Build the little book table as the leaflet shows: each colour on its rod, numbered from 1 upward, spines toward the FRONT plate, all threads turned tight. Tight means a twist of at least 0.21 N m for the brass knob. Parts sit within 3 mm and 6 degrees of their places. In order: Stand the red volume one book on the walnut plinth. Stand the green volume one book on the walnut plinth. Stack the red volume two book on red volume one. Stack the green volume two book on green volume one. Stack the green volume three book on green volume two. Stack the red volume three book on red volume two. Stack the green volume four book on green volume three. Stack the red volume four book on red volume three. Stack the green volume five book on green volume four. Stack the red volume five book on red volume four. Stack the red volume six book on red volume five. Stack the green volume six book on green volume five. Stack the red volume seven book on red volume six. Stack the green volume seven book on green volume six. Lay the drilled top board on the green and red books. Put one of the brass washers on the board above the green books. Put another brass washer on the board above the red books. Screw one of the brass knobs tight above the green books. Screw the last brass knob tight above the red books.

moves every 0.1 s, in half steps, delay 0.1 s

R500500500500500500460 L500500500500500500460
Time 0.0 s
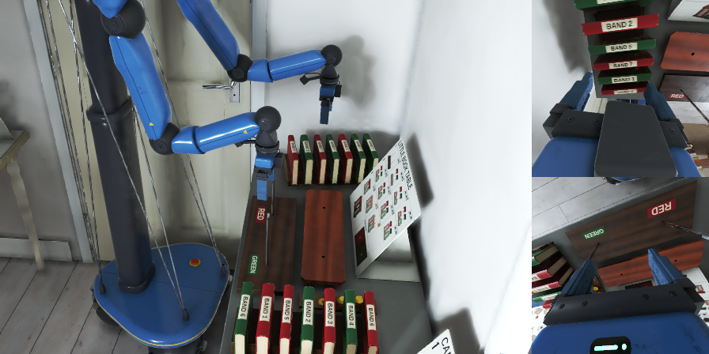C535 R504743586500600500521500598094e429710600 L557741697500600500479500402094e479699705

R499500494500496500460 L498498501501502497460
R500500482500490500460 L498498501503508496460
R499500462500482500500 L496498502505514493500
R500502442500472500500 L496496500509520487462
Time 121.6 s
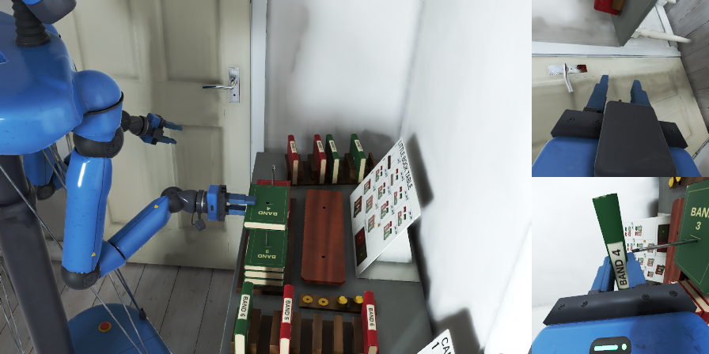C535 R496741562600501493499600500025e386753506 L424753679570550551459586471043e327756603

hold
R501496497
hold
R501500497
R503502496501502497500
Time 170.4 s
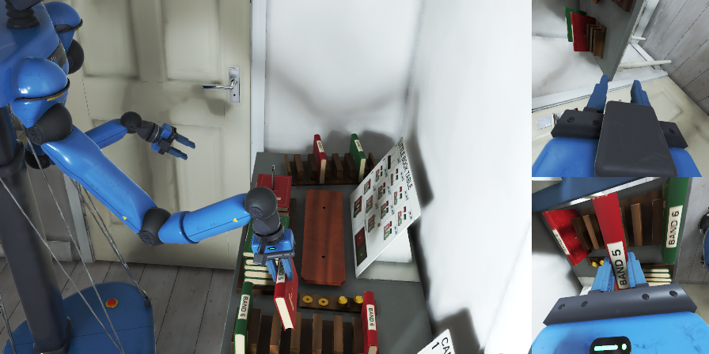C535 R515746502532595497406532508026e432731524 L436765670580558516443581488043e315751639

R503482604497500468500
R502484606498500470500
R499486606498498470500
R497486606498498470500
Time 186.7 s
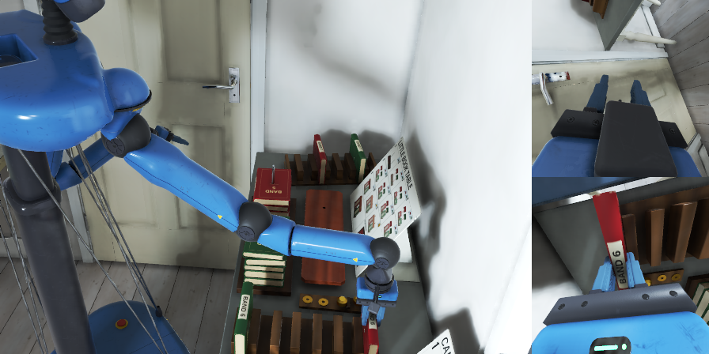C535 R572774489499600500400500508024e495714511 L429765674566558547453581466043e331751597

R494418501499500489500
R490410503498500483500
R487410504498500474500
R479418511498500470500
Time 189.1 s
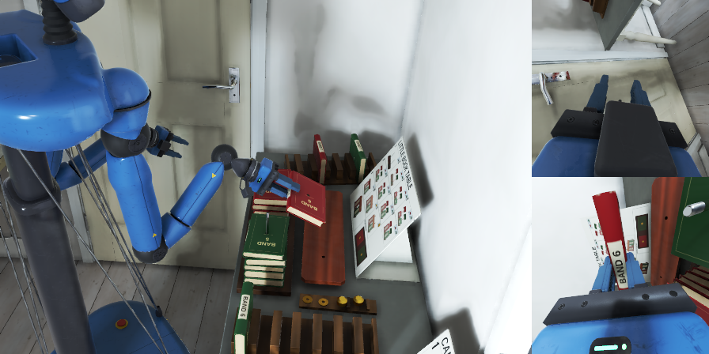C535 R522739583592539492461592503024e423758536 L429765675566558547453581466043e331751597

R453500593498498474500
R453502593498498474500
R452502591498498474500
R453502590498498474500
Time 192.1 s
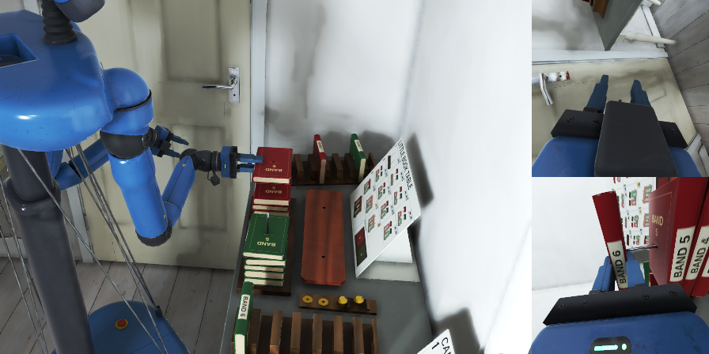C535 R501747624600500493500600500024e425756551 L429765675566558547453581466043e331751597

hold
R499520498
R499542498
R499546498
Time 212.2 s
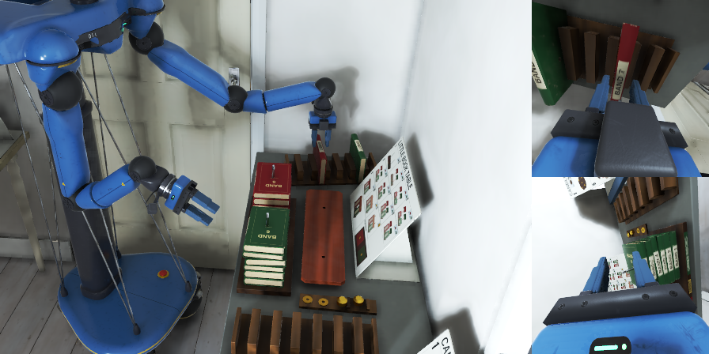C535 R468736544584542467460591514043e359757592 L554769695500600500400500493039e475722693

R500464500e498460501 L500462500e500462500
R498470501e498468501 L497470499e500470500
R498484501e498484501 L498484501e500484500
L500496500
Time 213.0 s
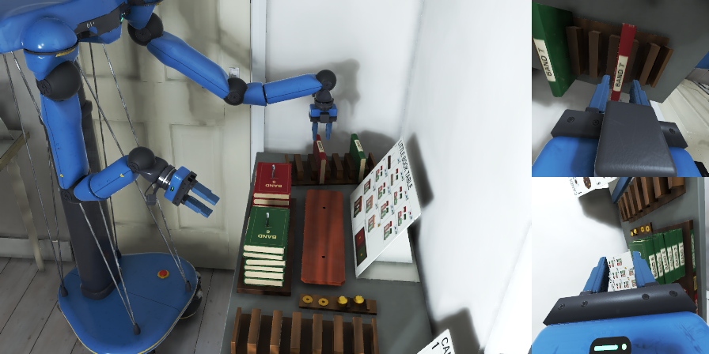C535 R468730544584542467460591514043e359750592 L554763695500600500400500493039e475715693

L499532503498500501500
L501548502
L503554501
L501546502
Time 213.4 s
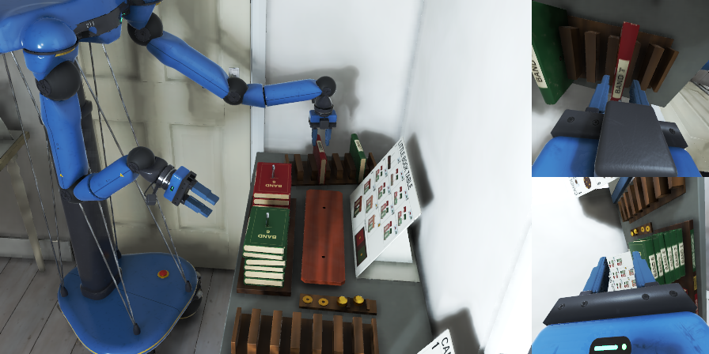C535 R468730544585542467460591514043e359750592 L554773695499600500400499493039e475715693

L498532501
L498516501
L500506500
hold
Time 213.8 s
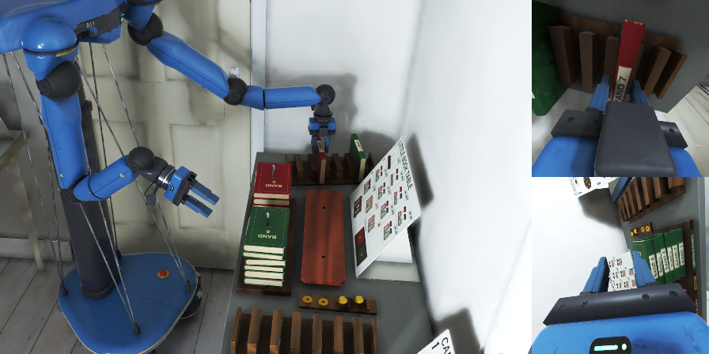C535 R468730544585542467460591514043e359750592 L554778696500600500400500493039e474715693

hold
L500498500500500500461
hold
hold
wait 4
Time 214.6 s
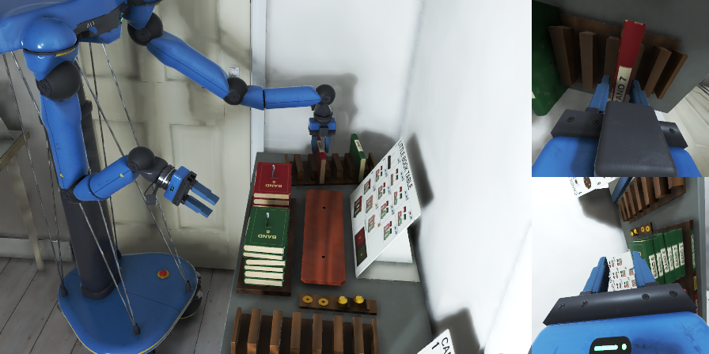C535 R468730544585542467460591514043e359750592 L554777696500600500400500493025e474715693

hold
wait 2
L499498498
L499492498
L500480500
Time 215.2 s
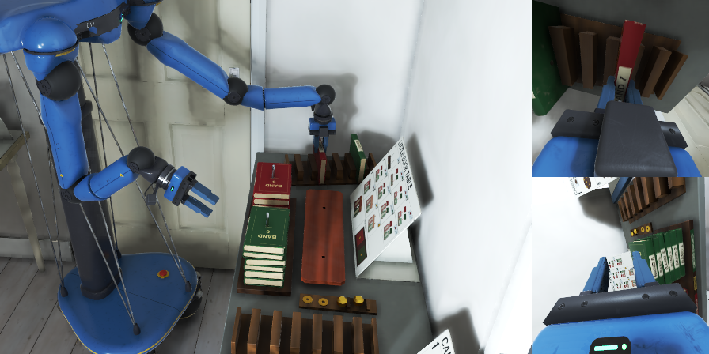C535 R469730544584542467460591514043e359750592 L554777695499600500400499493022e474716693

L500456500499500498500
L498434501500500496500
L494416501501500488500
L488408499502500481500
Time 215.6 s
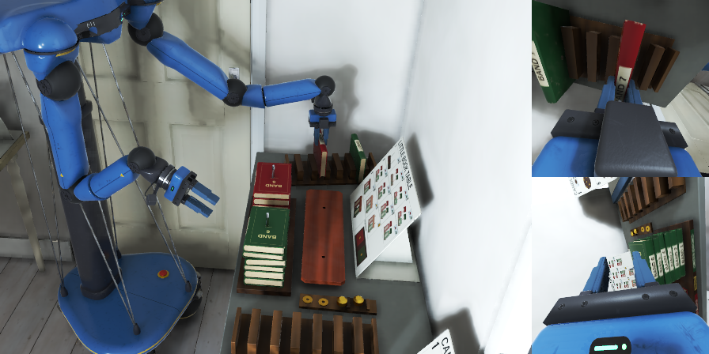C535 R469730544584542467460591514043e359750592 L554764696504600500400504493022e472718693

L484408495502500472500
L476418487502500468500
L469438473503502465500
L464458455502502463500
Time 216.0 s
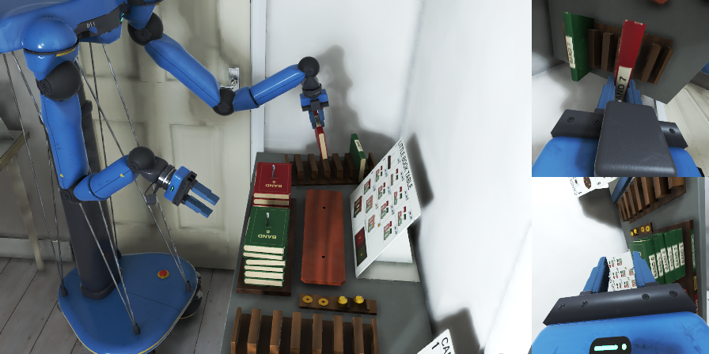C535 R469730544584542467460591514043e359750592 L548746691531595501405531494022e462729691

L459472440500502464500
L455478433499504462500
L454482429499504462500
L454484429500502464500
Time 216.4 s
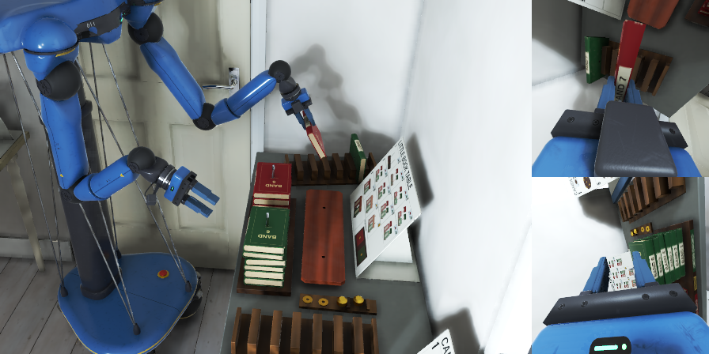C535 R468730544584542467460591514043e359750592 L538741676557582500418557496022e444741686

L454486429500504464500
L454488429499504462500
L454490431499504462500
L452492430501504462500
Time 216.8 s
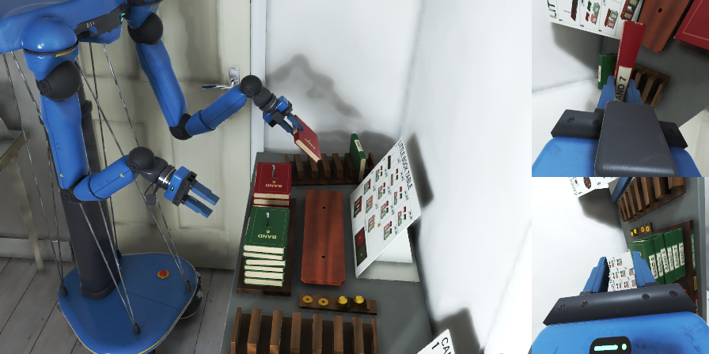C535 R468730544584542467460591514043e359750592 L529739662575566499434575497022e423748684

L452494430501504462500
L452496430499504462500
L452498430499504462500
L449498429499504462500
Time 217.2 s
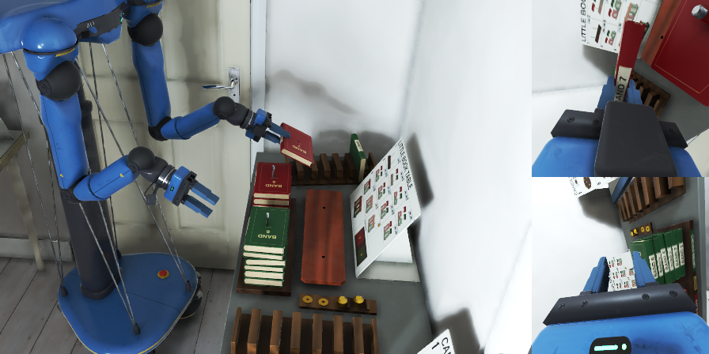C535 R468730544584542467460591514043e359750592 L516739645593538497462593499022e405750689

L449502429500504464500
L450504431502504463500
L451504433502506463500
L455504437499506467500
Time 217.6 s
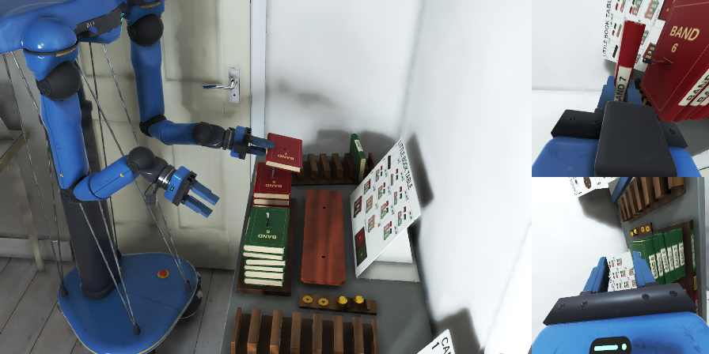C535 R468730544584542467460591514043e359750592 L505740630599511494489599500022e399750695

L465504453498504474500
L479500470500502482500
L491498487500500491500
hold
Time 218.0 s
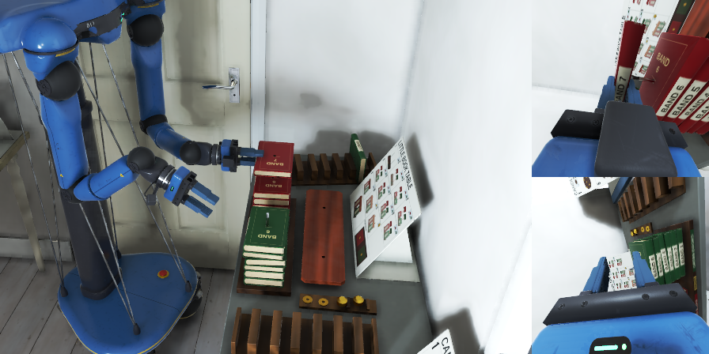C535 R468730544584542467460591514043e359750592 L501740624600500493500600500022e400750695

hold
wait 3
L498496501
L499496503
hold
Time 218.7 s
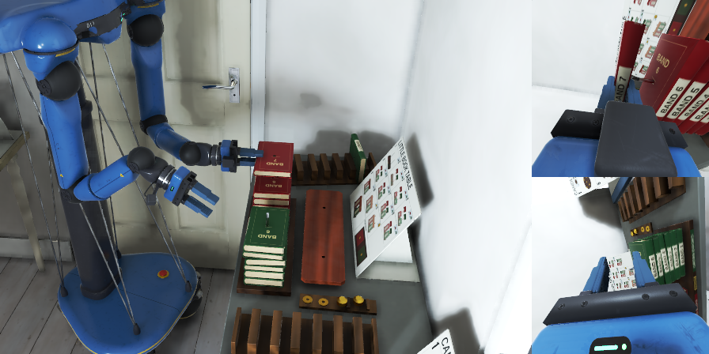C535 R468730544584542467460591514043e359750592 L501740624600500493499600499022e400750695

hold
hold
L496506502
L495514503501500497500
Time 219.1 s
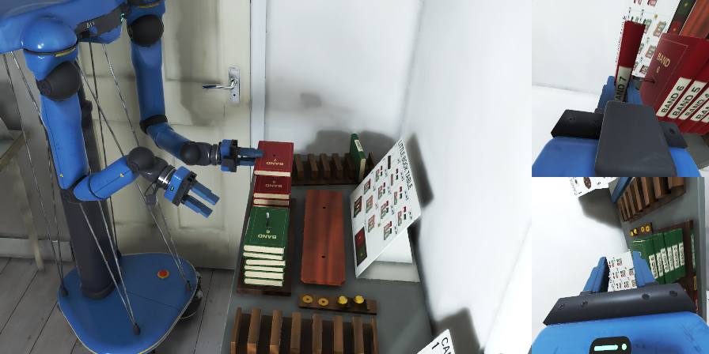C535 R468730544585542467460591514043e359750592 L501741624600501493499600499022e400750696

L496514502
L498510501
L500510500
L500510500
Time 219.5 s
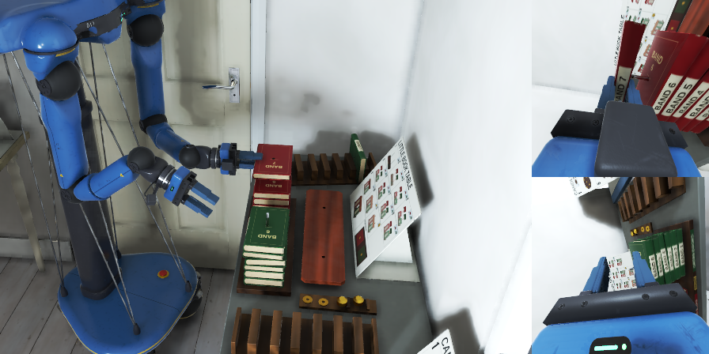C535 R468730544585542467460591514043e359750592 L500745625600500493500600500022e399750696

L500512500
L498516501
L498510501
hold
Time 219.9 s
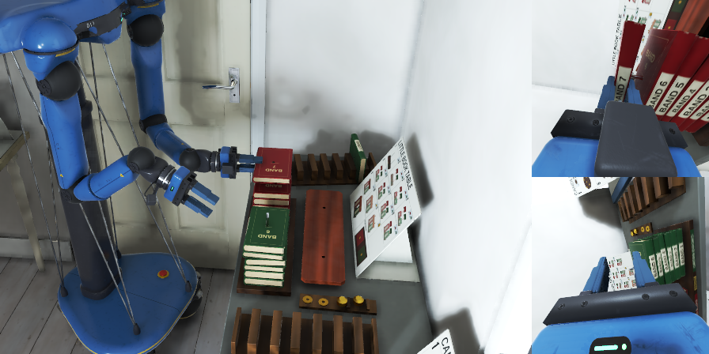C535 R468730544584542467460591514043e359750592 L500747625600500493500600500022e399750696

hold
L500504500
L500512500
L500514500
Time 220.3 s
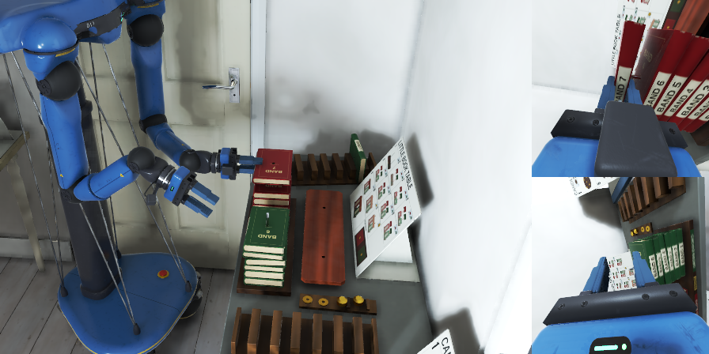C535 R468730544585542467460591514043e359750592 L500749625600500493500600500022e399750696

L498514501500500500510
L498506501500500500506
hold
hold
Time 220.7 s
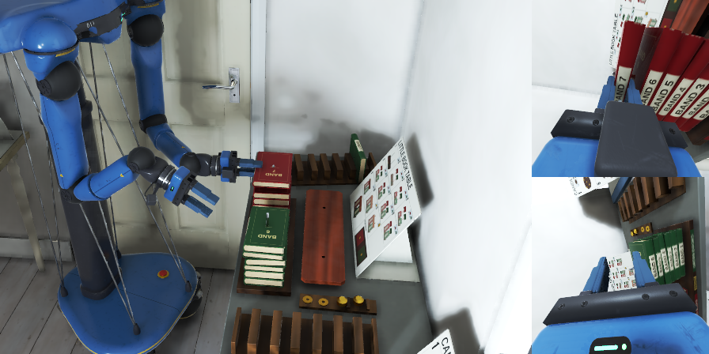C535 R468730544584542467460591514043e359750592 L500751625600501493499600500022e399750696

hold
hold
hold
L497498499
L493500499
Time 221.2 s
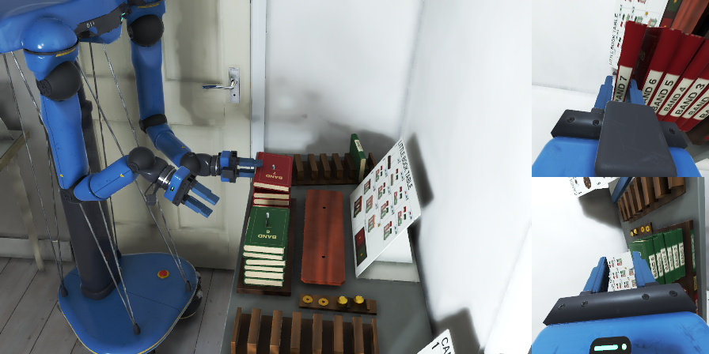C535 R469730544584542467460591514043e359750592 L500751625600500493500600500028e399750696

L483502502
L474504502
L470504502
L468502503
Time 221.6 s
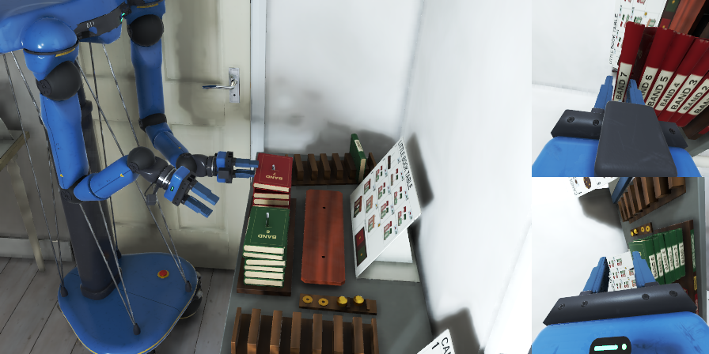C535 R468730544585542467460591514043e359750592 L496752625600500493500600500028e398750699

L463496503
L462492504
L462490504
L465492502
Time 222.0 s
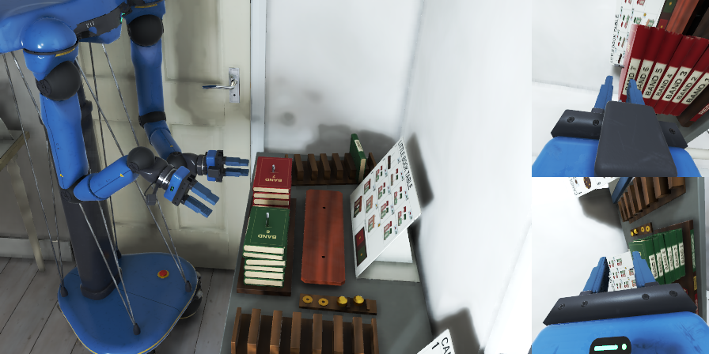C535 R468730544585542467461591514043e359750592 L487750625600500493500600500028e397749703

L479494502
hold
hold
hold
hold
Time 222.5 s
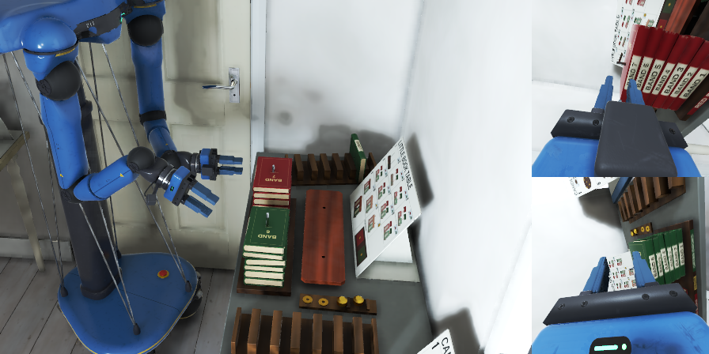C535 R468730544585542467460591514043e359750592 L484750626600500493500600500028e397749705

B500501498
L500500500 B501502492
B504504480
B506506466
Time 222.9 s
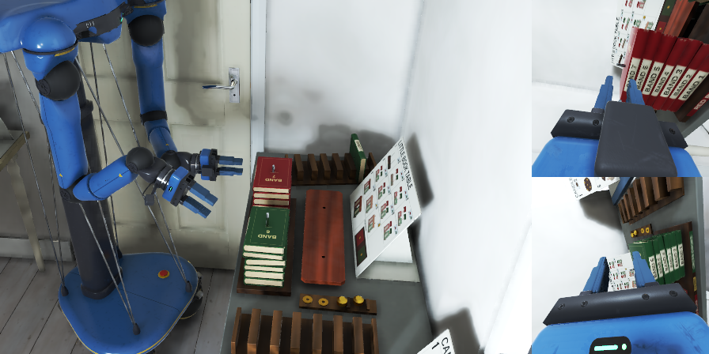C535 R466730542584542464461591515043e358750593 L484750623599500490500600500028e400749704

B508509454
B510511444
B512512436
B513512430
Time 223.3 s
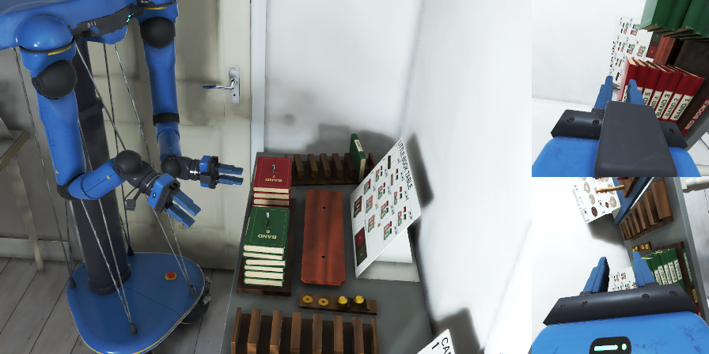C535 R453730529576542451464591521043e355750597 L485750606596500473500600500028e415749700

B513513428
B512513430
B512512434
B511511440
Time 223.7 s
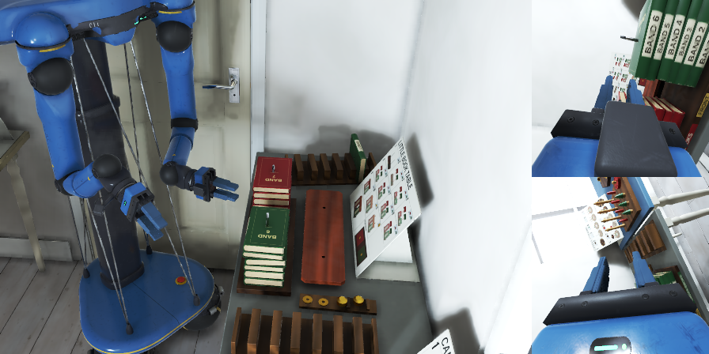C535 R430730514562542434470591529043e352750604 L479750581587500451500600500028e432749691

B509509450
B506507462
B504505475
hold
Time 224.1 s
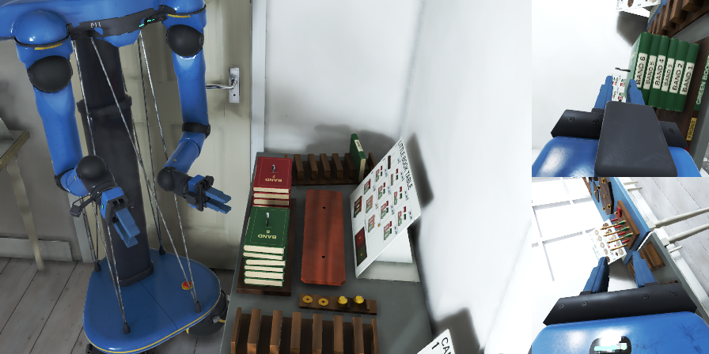C535 R420730510556542428473591532043e351750607 L476750572582500443500600500028e441749684

hold
hold
hold
hold
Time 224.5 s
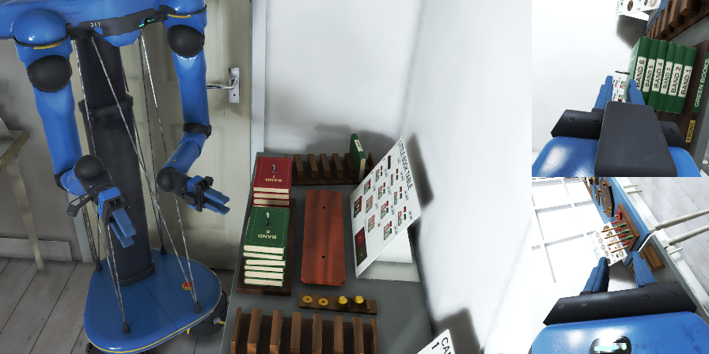C535 R420730510555542428473591532043e351750607 L475750572582500443500600500028e441749684

R495510507501500502500 L515496508502498504512
R488522517504500503500 L532492520503496510500
R479538530506500504500 L553486534504494516500
R472554543510500506500 L573482548506492521500
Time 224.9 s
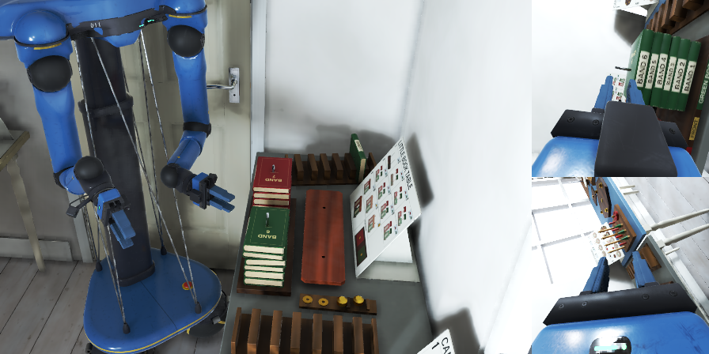C535 R417735513555545429471589535043e347750613 L482748576583507445493600502028e440748688

R465566551511500508500 L586480556506492526500
R462570555511502508500 L588482559507490528500
R465568551513502507500 L587484562507490528500
R469562545512500505500 L588486564507490528500
